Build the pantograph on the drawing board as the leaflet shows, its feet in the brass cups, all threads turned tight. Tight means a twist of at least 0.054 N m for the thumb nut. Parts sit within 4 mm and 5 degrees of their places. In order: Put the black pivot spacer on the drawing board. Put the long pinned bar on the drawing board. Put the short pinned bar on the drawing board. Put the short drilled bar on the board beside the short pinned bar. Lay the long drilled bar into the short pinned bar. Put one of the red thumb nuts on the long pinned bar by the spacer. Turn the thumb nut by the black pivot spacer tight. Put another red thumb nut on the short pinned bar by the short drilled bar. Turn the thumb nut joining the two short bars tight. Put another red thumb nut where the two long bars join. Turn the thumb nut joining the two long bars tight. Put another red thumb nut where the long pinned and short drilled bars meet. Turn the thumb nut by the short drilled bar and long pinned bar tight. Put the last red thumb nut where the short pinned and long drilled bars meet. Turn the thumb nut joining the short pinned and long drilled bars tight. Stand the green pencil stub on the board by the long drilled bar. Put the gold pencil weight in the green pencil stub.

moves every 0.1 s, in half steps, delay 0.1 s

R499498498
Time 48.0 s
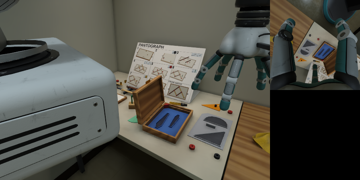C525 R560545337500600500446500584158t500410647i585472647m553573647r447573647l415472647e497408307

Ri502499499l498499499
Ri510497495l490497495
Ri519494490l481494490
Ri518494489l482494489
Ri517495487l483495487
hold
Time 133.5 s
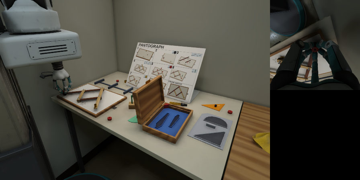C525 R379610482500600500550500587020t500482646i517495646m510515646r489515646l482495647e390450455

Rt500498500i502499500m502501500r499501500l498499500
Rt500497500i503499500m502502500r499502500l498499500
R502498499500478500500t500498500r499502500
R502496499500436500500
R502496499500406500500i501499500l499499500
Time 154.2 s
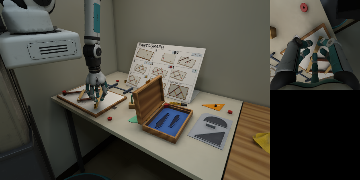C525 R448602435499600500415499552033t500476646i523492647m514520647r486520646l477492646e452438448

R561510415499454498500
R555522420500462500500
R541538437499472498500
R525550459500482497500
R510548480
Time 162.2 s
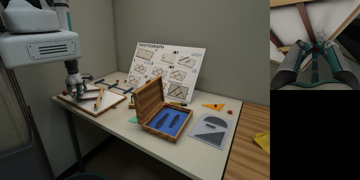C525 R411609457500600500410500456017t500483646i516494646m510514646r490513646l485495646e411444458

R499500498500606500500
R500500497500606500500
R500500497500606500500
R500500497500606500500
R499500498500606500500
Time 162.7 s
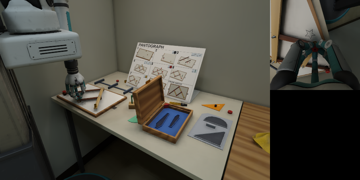C525 R411609457500600500414500551017t500483646i516494646m510514646r490513646l485495646e411445458

R499500498500606500500
R500500497501606502500
R500500497501604502500
R500500497500606500500
R499500498500606500500
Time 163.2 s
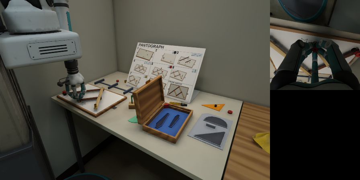C525 R411609457500600500494500600017t500483646i516494646m510514646r490513646l484495646e411445458

R499500498500606500500t500507496i494502497
R500500497501606502500
R500502497501606502500
R499500498500606500500
R500500500500606500500
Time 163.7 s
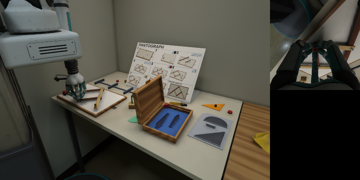C525 R411609457500600500580500560017t500484646i517495646m510514646r490513646l485495646e411445459

R500502500500606500500
R500500497500606500500
R500500497501606502500
R502502499501606502500
R502500499500606500500t500506497i494501498l505502498
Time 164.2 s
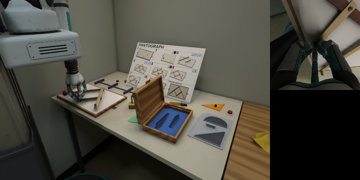C525 R411609457500600500594500466017t500484646i517495646m510514646r490513646l485495646e411445459

R499500498500606500500t500503499i497501499m498498499r502497498l502501499
R499502498500606500500t500500499i500501500m500501500r500501500l500500499
R500502497500578500500t500499500i501500500l499500500
R500500497500536500500m501501500r499500500
R500500497t500499500i501500500r499500500l499499500
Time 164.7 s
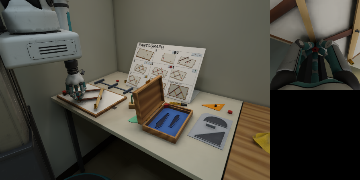C525 R411609457500600500538500407020t500482646i518494646m511515646r490514646l483495646e411445459

Rt500498500i502499500m501502500r498501500l498499500
Ri502499499r499502500
R502498499500472500500
R502498499500430500500t500499500i501500500m501501500r499502500l499500500
R500498500500404500500m501501500l498500501
R499498498500396500500t500498501i501500501
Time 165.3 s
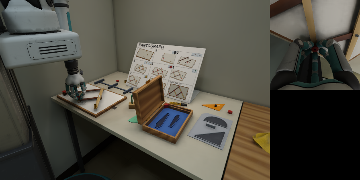C525 R411609457500600500558500418024t500480646i520493646m512517646r488516646l481494646e411445459

R500498497500394500500r499501500
R500498497500394500500l499499500
R500498497501394502500
R500498497501394502500
R502498499500394500500
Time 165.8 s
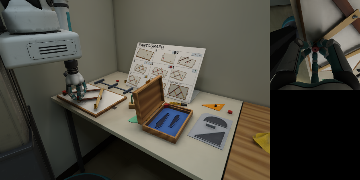C525 R411609457500600500600500503027t500478647i521493647m513518646r487518646l480493646e411445459

R500498500500394500500
R500500500500394500500
R500500497500394500500
R500498497500394500500
R500498497500394500500
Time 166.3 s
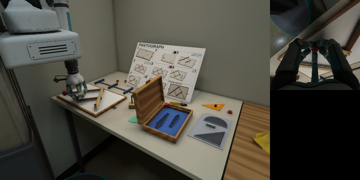C525 R411609457500600500553500585027t500478647i521493647m513518646r487518646l479493646e411445459

R499498498500394500500
R499500498500394500500
R500500500500394500500
R502498499500394500500
R500498497500394500500
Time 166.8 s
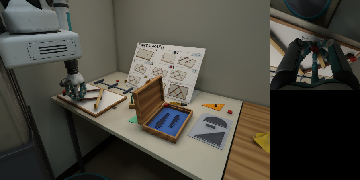C525 R411609457500600500458500591027t500478647i521493647m513518646r487518646l479493646e411445459

R500498497500394500500
R500498497500394500500
R500498497500394500500
R500500497500394500500
R499500498501394502500
